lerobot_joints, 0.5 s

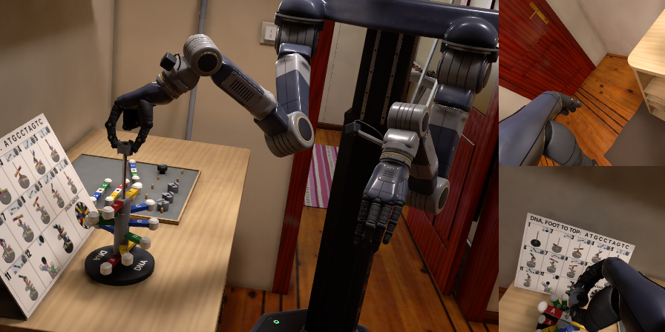R joints -19 55 41 85 -56 -84 50, 597 -364 1040, 33 4 -94, 16 -99 2, 24, tips 15 27 124, 24 65 125, 6 66 125, -10 43 56, -22 42 51. L joints -9 18 -5 114 -7 -96 12, 472 126 951, 0 0 -100, -100 0 0, 96, tips 15 12 123, 21 -106 124, 4 -106 125, -13 -107 122, -28 -104 102. Torso joints 616. Base. Camera 1460 254 1417, -87 -35 -35, -41 90 12
{"right_j1.pos": -19.3, "right_j2.pos": 54.5, "right_j3.pos": 41.3, "right_j4.pos": 84.9, "right_j5.pos": -56.3, "right_j6.pos": -84.4, "right_j7.pos": 49.7, "right_grip.pos": 25, "right_thumb_x.pos": 14.8, "right_thumb_y.pos": 26.8, "right_thumb_z.pos": 124.2, "right_index_x.pos": 23.7, "right_index_y.pos": 65.4, "right_index_z.pos": 125.4, "right_middle_x.pos": 6.4, "right_middle_y.pos": 66.3, "right_middle_z.pos": 125.1, "right_ring_x.pos": -10.1, "right_ring_y.pos": 43.0, "right_ring_z.pos": 55.9, "right_little_x.pos": -22.0, "right_little_y.pos": 41.6, "right_little_z.pos": 50.7, "left_j1.pos": -9.4, "left_j2.pos": 18.1, "left_j3.pos": -5.3, "left_j4.pos": 113.7, "left_j5.pos": -7.3, "left_j6.pos": -95.6, "left_j7.pos": 11.9, "left_grip.pos": 100, "left_thumb_x.pos": 15.0, "left_thumb_y.pos": 12.0, "left_thumb_z.pos": 123.1, "left_index_x.pos": 21.1, "left_index_y.pos": -105.7, "left_index_z.pos": 124.2, "left_middle_x.pos": 4.0, "left_middle_y.pos": -106.2, "left_middle_z.pos": 125.3, "left_ring_x.pos": -12.6, "left_ring_y.pos": -106.9, "left_ring_z.pos": 121.5, "left_little_x.pos": -28.2, "left_little_y.pos": -104.4, "left_little_z.pos": 102.2, "t1.pos": 615.6, "forward.pos": 0.0, "left.pos": 0.0, "turn_left.pos": 0.0}

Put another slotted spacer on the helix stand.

{"right_j1.pos": -20.1, "right_j2.pos": 50.5, "right_j3.pos": 42.5, "right_j4.pos": 84.3, "right_j5.pos": -55.0, "right_j6.pos": -81.6, "right_j7.pos": 53.2, "right_grip.pos": 10, "right_thumb_x.pos": 16.2, "right_thumb_y.pos": 39.8, "right_thumb_z.pos": 120.5, "right_index_x.pos": 22.6, "right_index_y.pos": 59.4, "right_index_z.pos": 124.1, "right_middle_x.pos": 6.3, "right_middle_y.pos": 60.4, "right_middle_z.pos": 122.7, "right_ring_x.pos": -10.4, "right_ring_y.pos": 42.4, "right_ring_z.pos": 56.2, "right_little_x.pos": -21.7, "right_little_y.pos": 41.6, "right_little_z.pos": 50.6, "left_j1.pos": -9.4, "left_j2.pos": 18.1, "left_j3.pos": -5.3, "left_j4.pos": 113.6, "left_j5.pos": -7.3, "left_j6.pos": -95.6, "left_j7.pos": 11.9, "left_grip.pos": 100, "left_thumb_x.pos": 15.0, "left_thumb_y.pos": 12.0, "left_thumb_z.pos": 123.1, "left_index_x.pos": 21.1, "left_index_y.pos": -105.7, "left_index_z.pos": 124.2, "left_middle_x.pos": 4.0, "left_middle_y.pos": -106.2, "left_middle_z.pos": 125.3, "left_ring_x.pos": -12.6, "left_ring_y.pos": -106.9, "left_ring_z.pos": 121.5, "left_little_x.pos": -28.2, "left_little_y.pos": -104.4, "left_little_z.pos": 102.2, "t1.pos": 615.6, "forward.pos": 0.0, "left.pos": 0.0, "turn_left.pos": 0.0}
